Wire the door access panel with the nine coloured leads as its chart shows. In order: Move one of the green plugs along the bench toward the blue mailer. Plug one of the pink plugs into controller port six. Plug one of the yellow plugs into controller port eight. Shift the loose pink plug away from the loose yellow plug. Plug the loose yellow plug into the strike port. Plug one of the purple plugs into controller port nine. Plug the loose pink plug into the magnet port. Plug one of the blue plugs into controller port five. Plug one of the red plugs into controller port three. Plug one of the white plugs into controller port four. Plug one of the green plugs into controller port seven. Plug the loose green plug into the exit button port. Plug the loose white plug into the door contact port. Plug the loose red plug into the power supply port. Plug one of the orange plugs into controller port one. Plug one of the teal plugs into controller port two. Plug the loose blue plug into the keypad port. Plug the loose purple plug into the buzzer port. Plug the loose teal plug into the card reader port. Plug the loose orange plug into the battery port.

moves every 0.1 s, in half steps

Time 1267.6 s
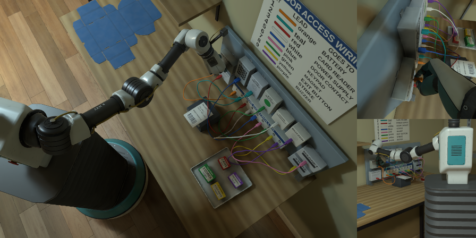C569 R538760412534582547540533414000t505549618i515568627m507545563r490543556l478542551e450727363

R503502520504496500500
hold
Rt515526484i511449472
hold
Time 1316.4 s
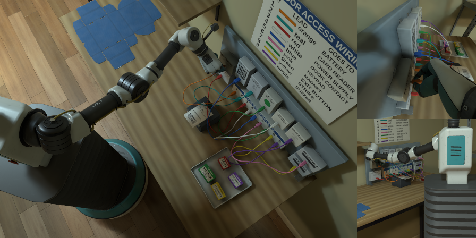C569 R537760410548583527537508408000t511541622i515561626m506545563r490543556l478542551e445726367

Rt513535480i512451467
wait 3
Rt514533481
R505500507505498502500
R507500508511500506500
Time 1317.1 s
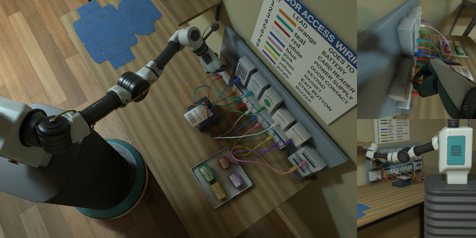C569 R537760410548583528537509408000t512541622i515562626m506545563r490543556l478542550e445726368

R507500508516500509500
R505500509519500510500t509536478i511452470
R506502510521498511500
R506502510521498511500
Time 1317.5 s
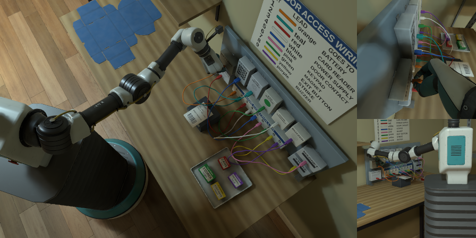C569 R538760411542583537535523409000t509543621i515563626m506545563r490543556l478542550e447726365

R504500509516498509500t511533480i511450469
R502500510510500505500
R502500510t513531481i512449467
hold
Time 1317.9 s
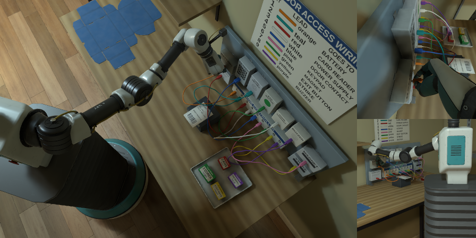C569 R538760411539582542533530411000t508545620i515564627m506545563r490543556l478542550e449726364

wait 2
R502500510
hold
R501500508502494499500t513528484i511451472
R502500506502486499500t513526485i510453474
